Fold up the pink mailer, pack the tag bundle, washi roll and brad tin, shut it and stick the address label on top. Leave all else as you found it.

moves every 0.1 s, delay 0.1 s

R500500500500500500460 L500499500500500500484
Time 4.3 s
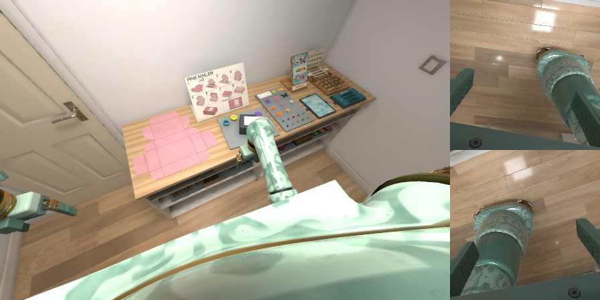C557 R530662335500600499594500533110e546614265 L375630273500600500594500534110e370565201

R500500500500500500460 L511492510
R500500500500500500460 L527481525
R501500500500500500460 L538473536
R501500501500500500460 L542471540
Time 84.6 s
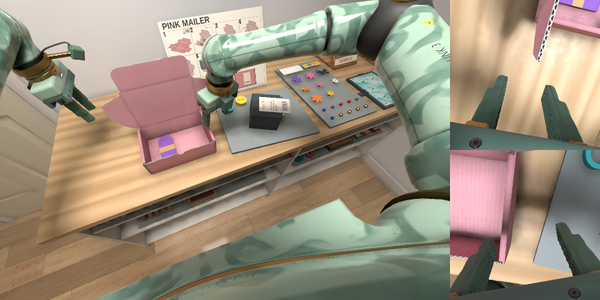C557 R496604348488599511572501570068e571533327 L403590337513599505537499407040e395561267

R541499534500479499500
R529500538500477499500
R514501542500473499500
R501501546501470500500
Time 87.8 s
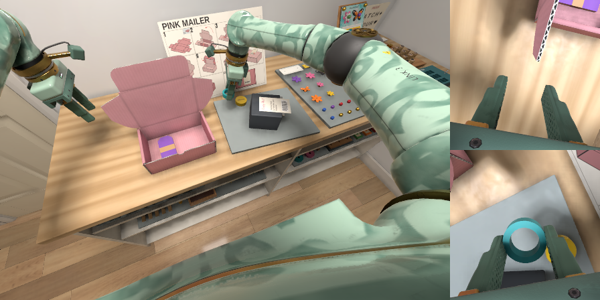C557 R505607381484599501497499600043e562544328 L403590337513599505537499407040e395561267

R521499454499530500500
R516502451499531501500
R498503454499529501500
R479503459498527500500
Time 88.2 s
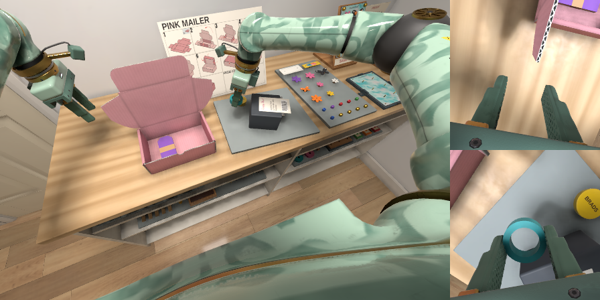C557 R511604365486599508535498594043e581537325 L403590337513599504537499407040e395561267

R462503463498526500500
R453502465499525500500
R449502468500524500500
R447502472501523500500e443490505
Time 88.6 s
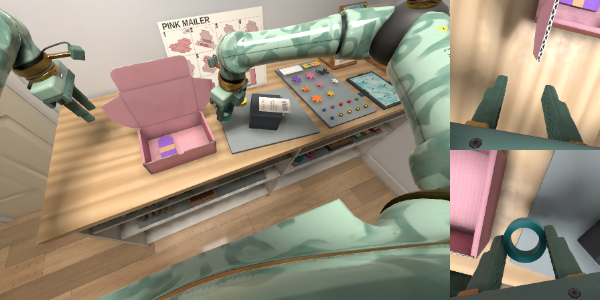C557 R498605349489599511568499573043e572534327 L403590337513599504537499407040e395561267

R446503476501523501500e440492501
R448506478500523501500e441495496
R459518483500518501500
R473532489500511501500
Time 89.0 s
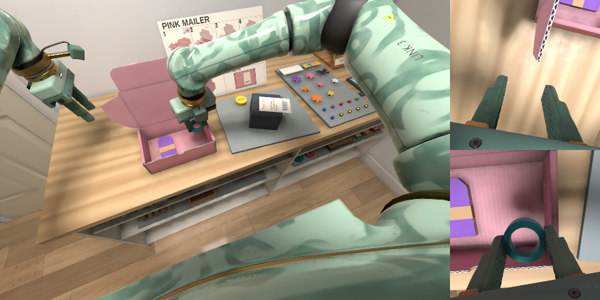C557 R475607338494599514588499547043e548530328 L403589337513599504537499407040e395560267

R488544494500505501500
R497548499
R501540500
R502527500
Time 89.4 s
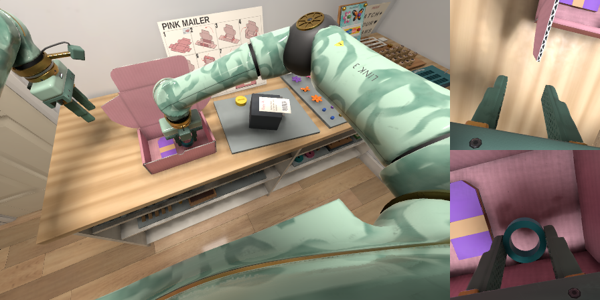C557 R468623335495599515593499537043e537541326 L403590337513599505537499407040e395561267

R502513500
R501504500
hold
hold
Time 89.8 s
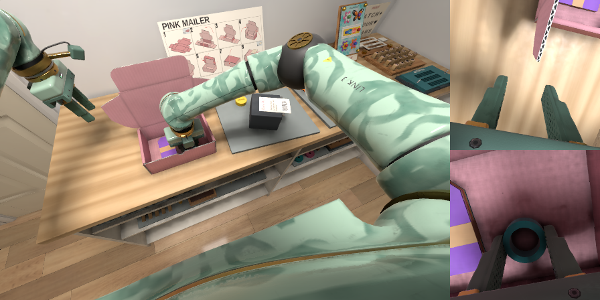C557 R468631336494599515593500537042e537546325 L403590337513599505538499407040e395561267

R501500500500500500517
hold
hold
R500500499
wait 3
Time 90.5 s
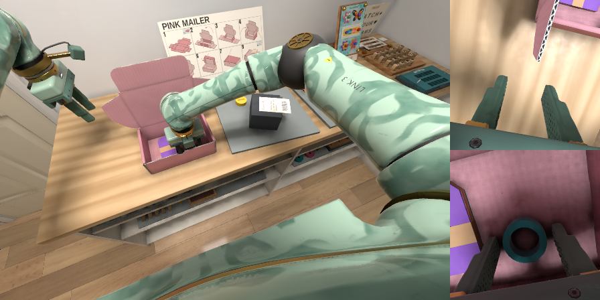C557 R468631336495599515593500537059e537546325 L403590337513599505537499407040e395561267

hold
R500486500
R500462500
R503446501
R507445501
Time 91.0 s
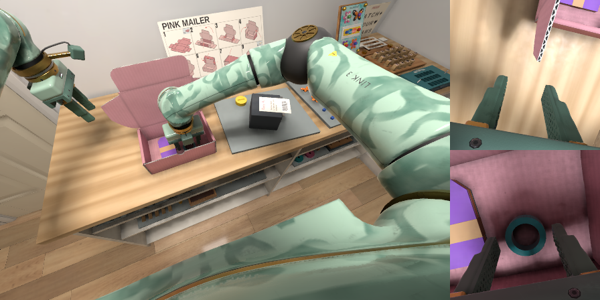C557 R468624336494599515593500537059e538541326 L403590337513599504537499407040e395561266

R519457506501500500500
R536475514503500501500
R549489520503500501500
R555495523503500501500
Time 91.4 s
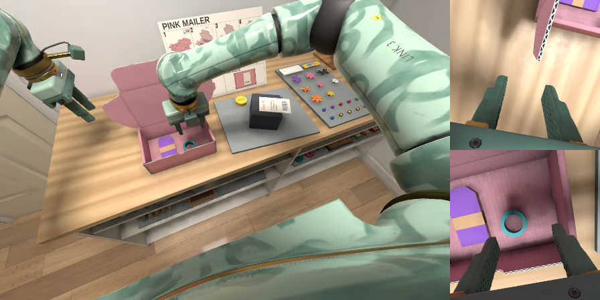C557 R476606339493598518593500538059e549529328 L403590337513599505537499407040e395561267

R556497526503499501500
R554498528
R551498532
R547498535e537502491
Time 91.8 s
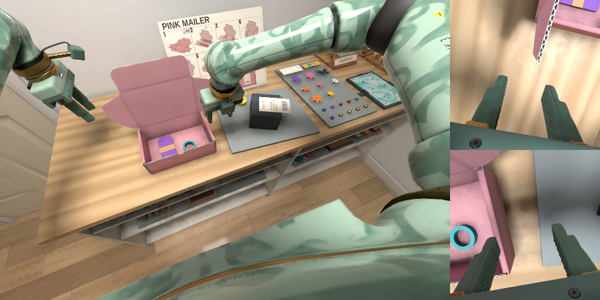C557 R499605350491597521592500538059e572529327 L403590337513599505537499407040e395561267

R539499541e524502493
R529499548
R519500553500499500500
R512501558
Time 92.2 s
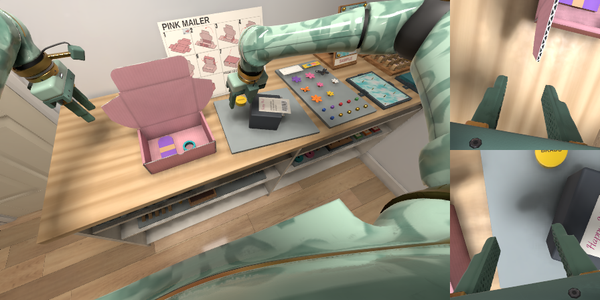C557 R516605367491597521592500538059e583531324 L403590337513599505538499407040e395561267

R508501546
R503500523
hold
hold
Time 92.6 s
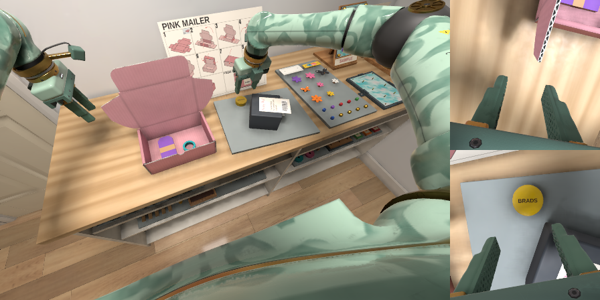C557 R520605385491598520592500539059e577535326 L403590337513599504538499407040e395561266

hold
R500499500
hold
R499498500
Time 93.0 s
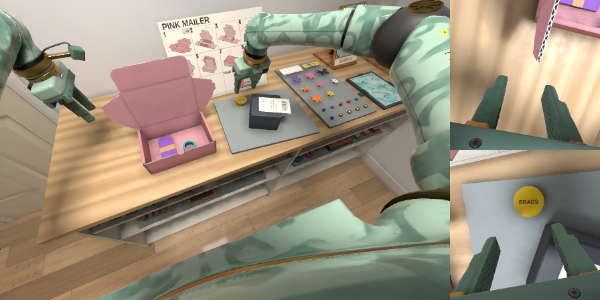C557 R520605385491597521592500539059e577535326 L403590337513599505537499407040e395561267

hold
hold
hold
R499516512501500500509
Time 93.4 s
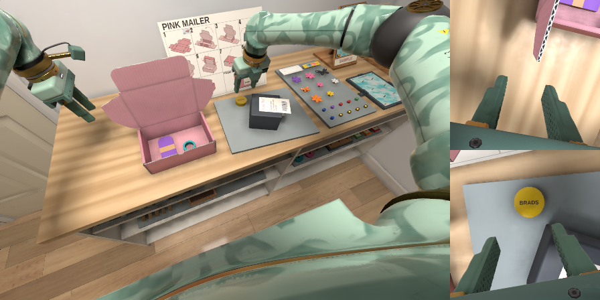C557 R519605385491597521592500539059e577535326 L403590337513599505537499407040e395561267

R498532523
R497543523
R497542516
R498536507
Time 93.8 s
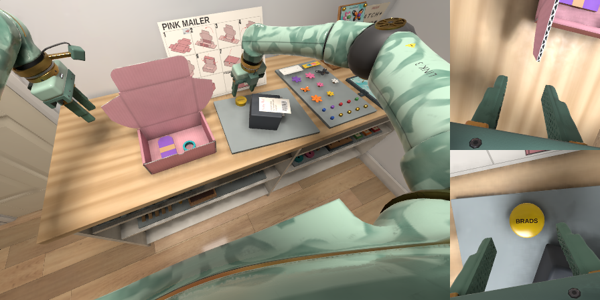C557 R519616392491597521592500539068e569543327 L403590337513599505537499407040e395561266

R499526502
R500515501
hold
hold
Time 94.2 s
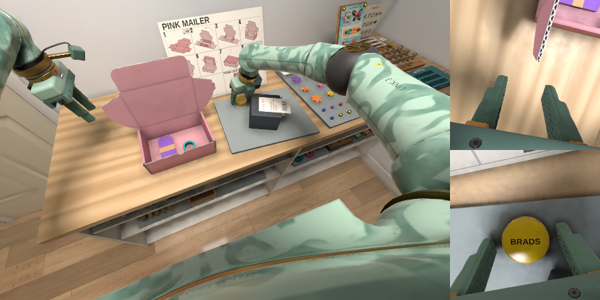C557 R518628394491597521592500539068e564551327 L403590337513599505537499407040e395561267

hold
R500499499500500500473
hold
hold
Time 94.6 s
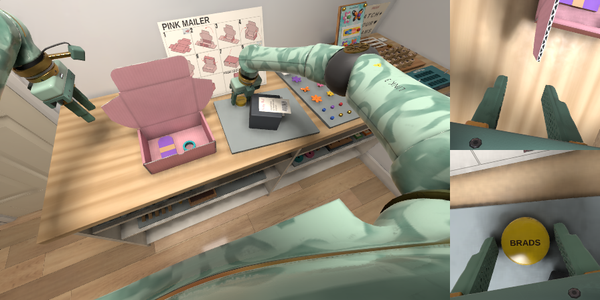C557 R518628394491597521592500539050e564551327 L403590337513599505537499407040e395561267

hold
R500495500
R500474499500500500492e506482503
R500451499
R500441496
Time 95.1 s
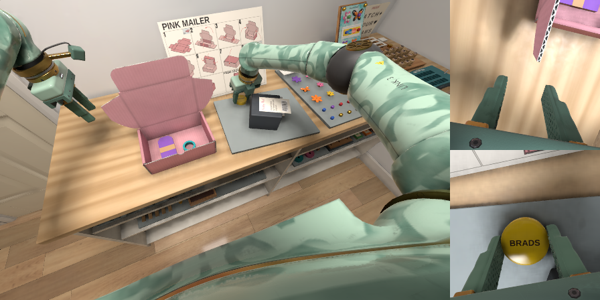C557 R518624394491597522592500539048e565548327 L403590337513599504537499407040e395561266

R499446489
R498466471
R498487452
R497499441e530485492
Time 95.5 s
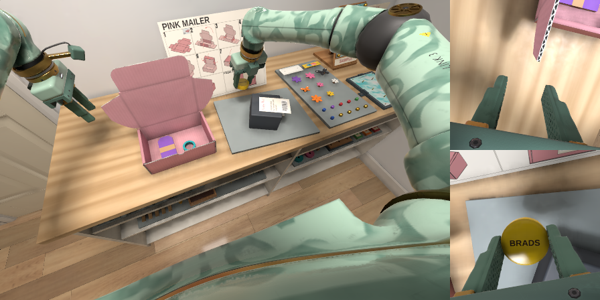C557 R517604389491597522592499539048e573536327 L403590337513599504537499407040e395561267

R494502438
R486503441498501500500
R476503447
R464503455
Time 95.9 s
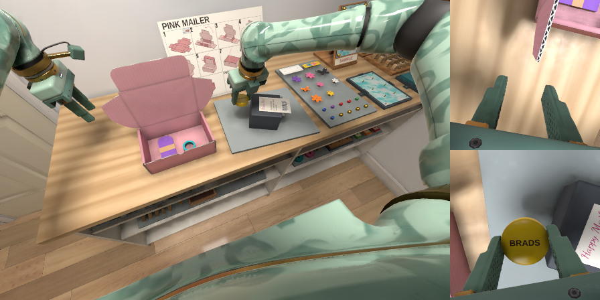C557 R514603365491597522592500539048e583531324 L403589337513599504537499407040e395561267

R454502462
R447502470500501499500
R444503478
R441504488
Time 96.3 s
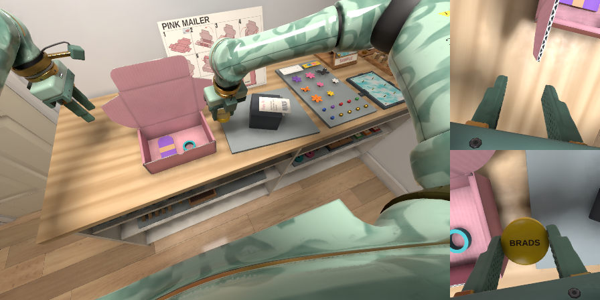C557 R496605349492597522593499538048e568529327 L403589337513599504537499407040e395561267

R442506496500500501500
R453517502
R467531507
R482543510e477530495
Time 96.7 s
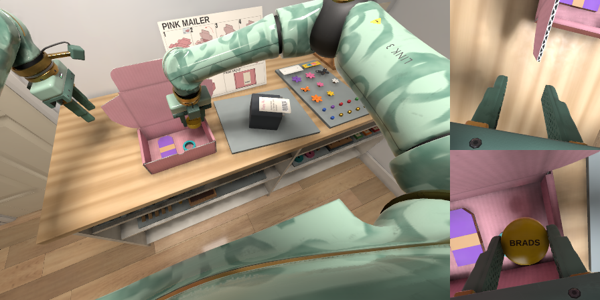C557 R473609346493598521593499537048e545533328 L403590337513599505537499407040e395561267

R492548510e485531495
R498539507
R500527504
R501513502
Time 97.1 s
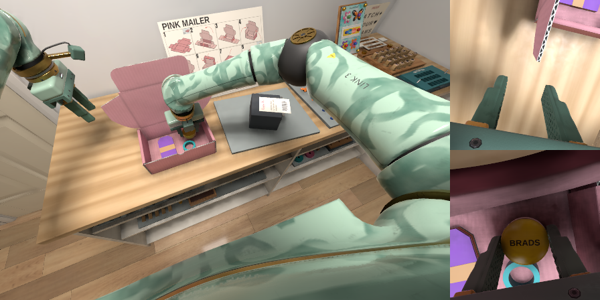C557 R467627349493598521593499537048e537545325 L403590337513599504538499407040e395561267

hold
R501501500
hold
R501501500500500500516
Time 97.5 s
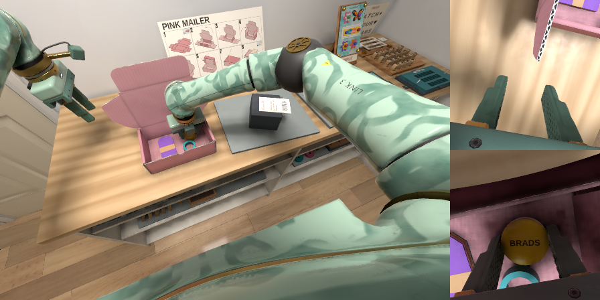C557 R467630350492597521593499537048e536547325 L403590337513599505538499407040e395561267

hold
hold
hold
R501495498
R503475493
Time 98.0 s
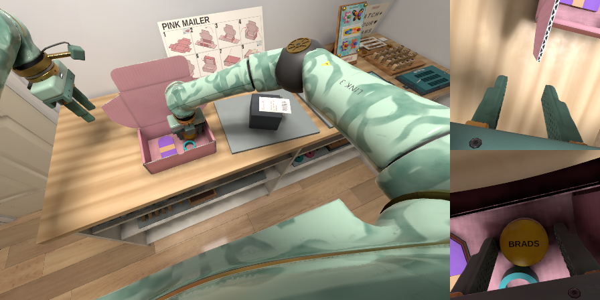C557 R467631350492597521593499537064e536548325 L403590337513599505537499407040e395561267

R505454488
R509444486
R515446488499498499500
R528456496496488497500
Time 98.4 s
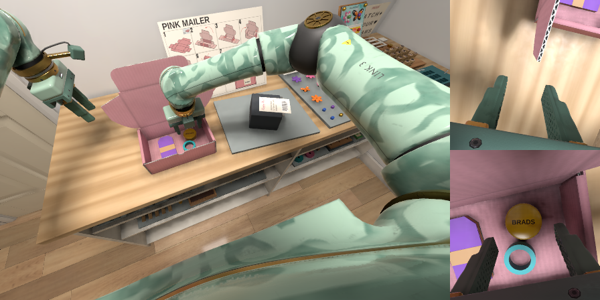C557 R469615346492597522593500537064e542537327 L403590337513599505537499407040e395561267

R541466504492478495500
R546474511490473494500
R542479514491471494500
R530484517495470496500
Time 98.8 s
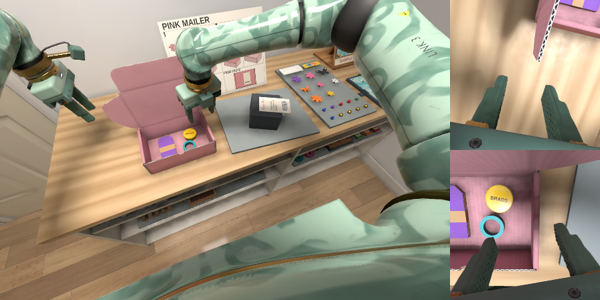C557 R484600347493599511580499560064e557529328 L403590337513599505537499407040e395561267

R519489520498469499500
R512492523500469501500
R508494524500469501500
R506494523500469501500
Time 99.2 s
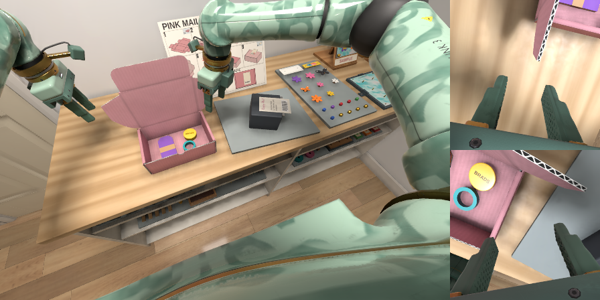C557 R493595355492600504546501589064e566532328 L403590337513599505537499407040e395561267

R505494522501469501500
R505494523501469502500
R505494523501469502500
R505494523501469502500
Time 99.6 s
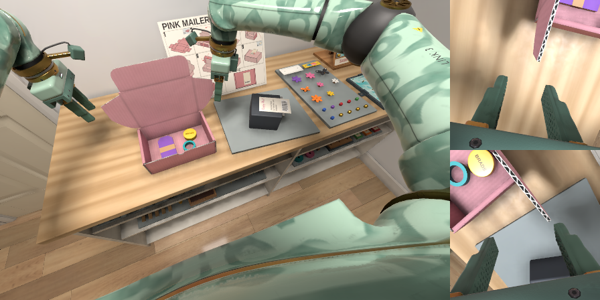C557 R496592365489599499502501600064e564536328 L403590337513599505537499407040e395561267

R505494521501471502500
R503496513501481501500
hold
hold
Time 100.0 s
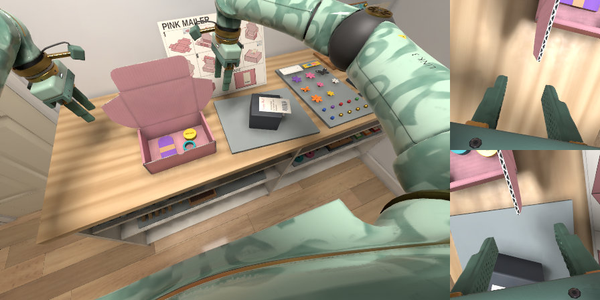C557 R498590373487599495463500593064e559538329 L403590337513599505538499407040e395561267

R501499500
R498499499500500500476 L503499500
R487499495 L516499504
R475499489500501500500e484495500 L529499509
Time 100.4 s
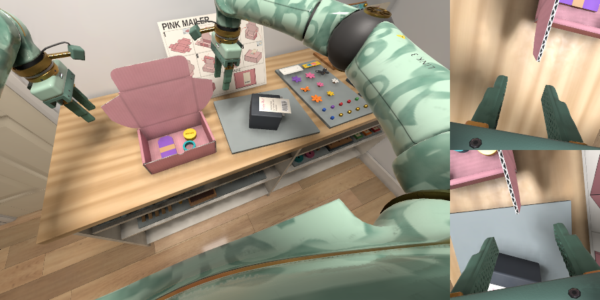C557 R497590374488599495463500593050e559538329 L404590337513599505538499407040e395561267

R472499488 L531499511
R476499490 L527500509
R486499494 L516500505501501500500
R495499497
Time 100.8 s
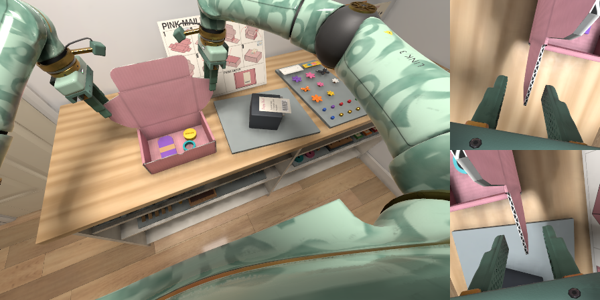C557 R487590369488599495463500593040e552536328 L415589341513599504537499407040e401560271

hold
hold
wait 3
R501500499
hold
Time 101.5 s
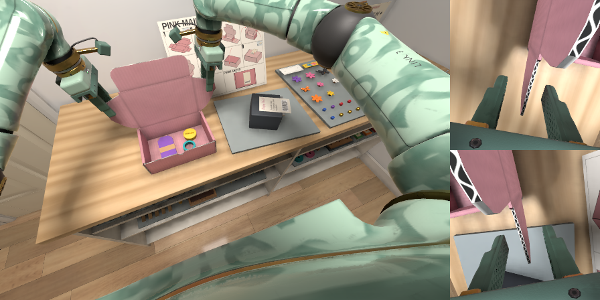C557 R486590369487599495463500593040e551536328 L417589341513599505537500407040e401560271

hold
hold
R501499499500503500460 L501499498500497500460
R501499498500506500500 L501499497500493500500
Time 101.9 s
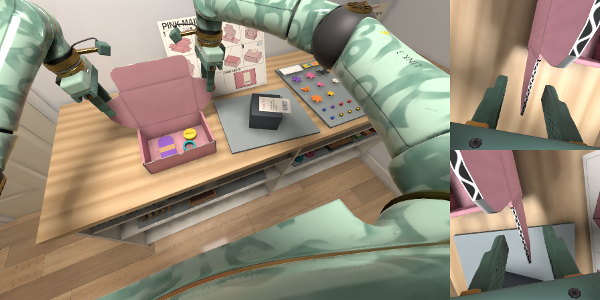C557 R486590369487599495464500593040e551537328 L417589341513599505537500407038e401560271

R501499496500509500500 L502499496500491500500
R501499495500512501500 L502500496500488500500
R502500492501518501500 L504500493501482500500
R502500489502523502500 L506500491503477500500
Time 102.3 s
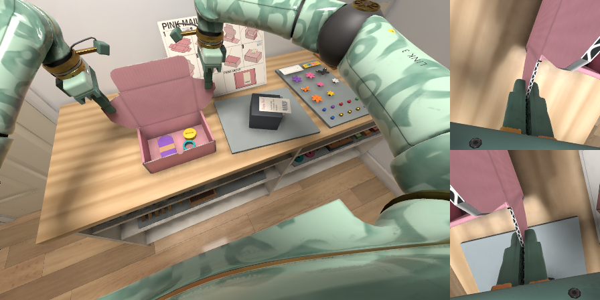C557 R486590367487599497479500598002e553536329 L417589340512599507551500414002e399561270

R501500487502526502500 L508500490503474500500e490506489
R500501487502527502500 L509500491503473500500e492505491
R499501488502527502500 L509500492502473499500e493502493
R498501488501526502500 L510500493502474499500
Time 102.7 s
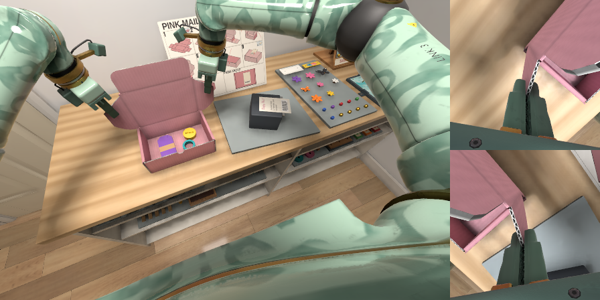C557 R487590363485599507517496599002e561533328 L420590336506599516580505440002e395563265

R497501489501526503500 L510500494502474499500
R497501489501527503500 L511500495503473498500
R496501489501527503500 L511500495503473498500
R495501490501526503500 L511500496502474498500
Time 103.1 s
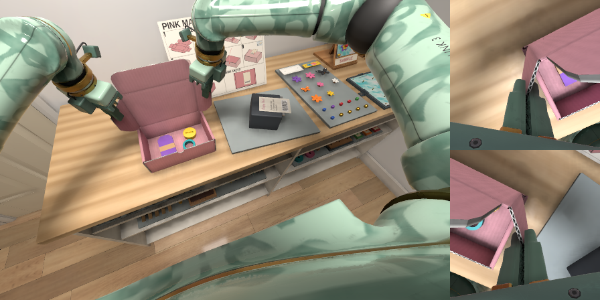C557 R486591358485598515554495584002e563530328 L424590334500598521597505476002e392562263

R494501491501526503500 L510501497503474498500e502498502
R494501491501526503500 L510501498503474498500
R494501492501527503500 L511500499503474497500
R494502492501526504500 L511501499504475497500
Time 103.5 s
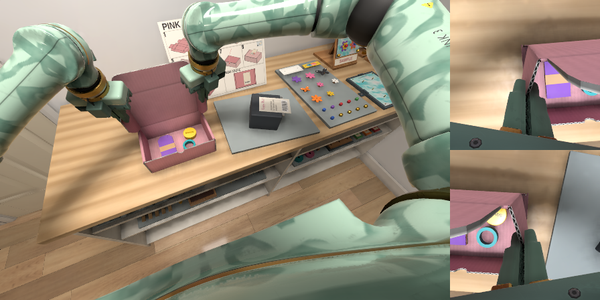C557 R483591354488597522582497558002e560526328 L428591333493597524599503514002e392561264

R496504491505521506500 L510503496508479499500
R499507489511515507500 L509506493513484501500
R504512487517509508500 L508510488518492504500
R507516485521503509500 L507514485522497507500
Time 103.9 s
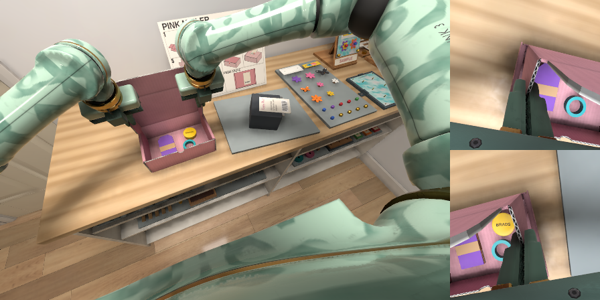C557 R482593350486592537594501533002e559524327 L432593331485592535591499541002e392561263

R508519485524501509500 L506517484525499509500e495534474
R507520486524501509500 L505519485525500509500
R505522489524501509500 L504519488525500509500
R504523490524500509500e495551501 L504521490525500509500
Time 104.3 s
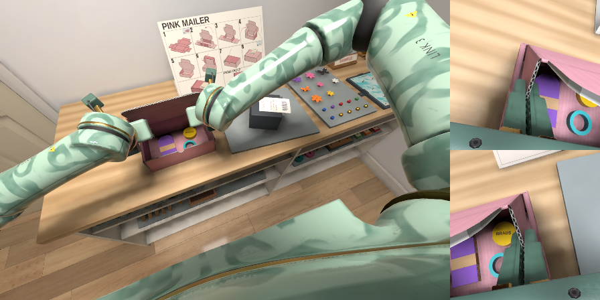C557 R484601344474571566594503533002e561529328 L435601325473571564591498541002e390574254

R504523492525500510500e501568496 L504522491526500509500
R503522493523501510500e504570491 L504520492525501509500
R502514495515501506500e503547491 L503513494516501506500
hold
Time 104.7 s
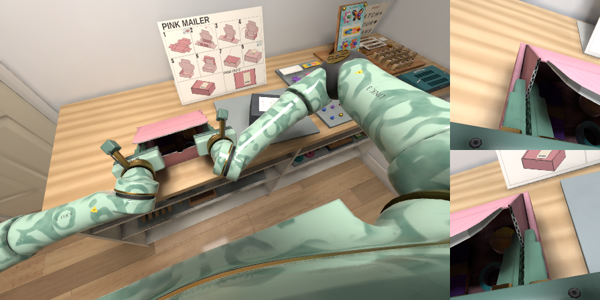C557 R485610341467541585594505534002e560553327 L436610322465542584591496540002e391583245

R501501500501500500500
hold
hold
R500500501500500500513 L501499499500501499513
hold
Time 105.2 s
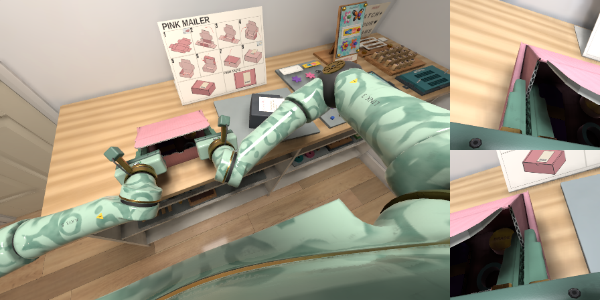C557 R485610341466539586594504535002e561558326 L436610321464539585591496540002e391585244

R500500500
L500500500
R501499498 L500499499
R503495492499500500500e506507498 L503496492
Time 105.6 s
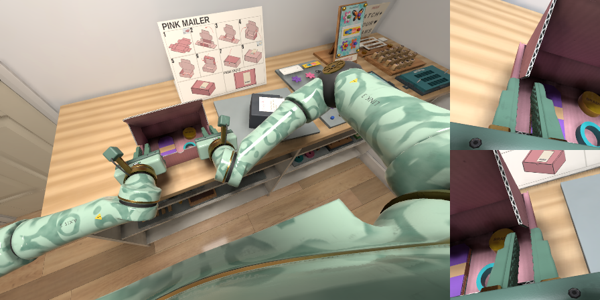C557 R485610341466539586594504535015e561558326 L436610321465539585592495540015e391584244

R506491484498500499500e513514495 L506491484498500499500
R509485477496500498500e517520492 L509484477496500498500
R510479476494499498500e517513493 L507480477494501497500
R510478485488495497500e522484502 L496485489492507494500
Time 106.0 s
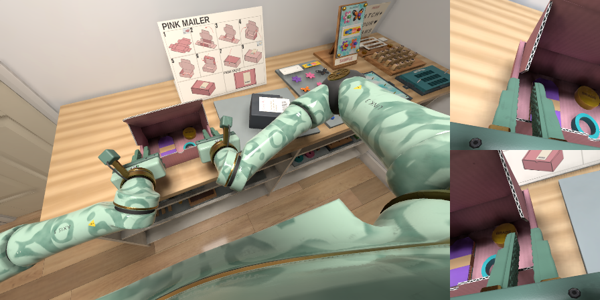C557 R488607335467542584594504534015e565563324 L439606315466542584592495539015e391586241

R507478496482489497500 L483491502490513490500
R503478501480486496500 L474493504488517487500
R501477502482485495500 L472493499488518486500
R499474500492484490500 L474493492489517485500
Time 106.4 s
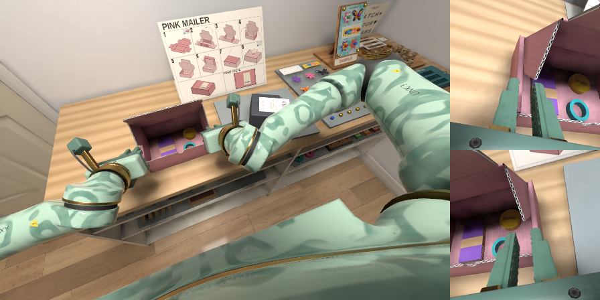C557 R491598332460561568589509545015e577550325 L434602313486557581596488526015e378572235

R497473500502482486500 L478496490490516483500
R497475498507481483500 L479498501491515481500
R497476497508482483500 L478499516491514481500
R498476496508483483500e490466500 L480499525492512481500
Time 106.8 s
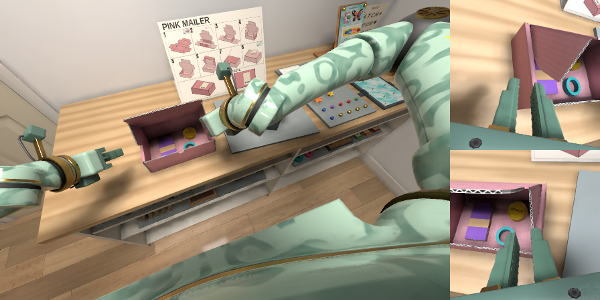C557 R490587332457571556575494566015e581536325 L424601311519568571594467507015e368554218

R499477495507483484500 L483499528492511482500e502498518
R498478492507483484500 L489500530491512483500e506511527
R496479490508482484500 L496501533491515483500e512518540
R486481492508480487500 L501501535490516483500e519519550
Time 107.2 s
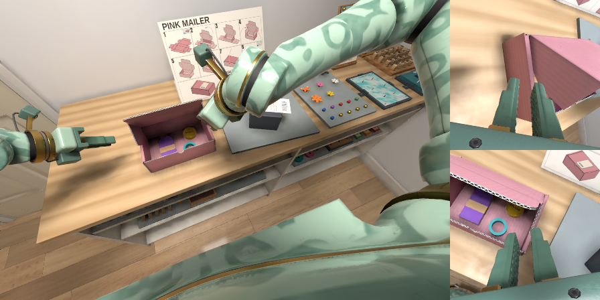C557 R489578329460575553552471580015e577523325 L417600323548568556583444497015e368553225

R476484494506477492500 L503501535490515483500e526517557
R472487495505478495500 L502500532491513485500e531514556
R474490496504481496500 L501499527493511488500e535511552
R475492496504483497500 L500500523493509490500e541507552
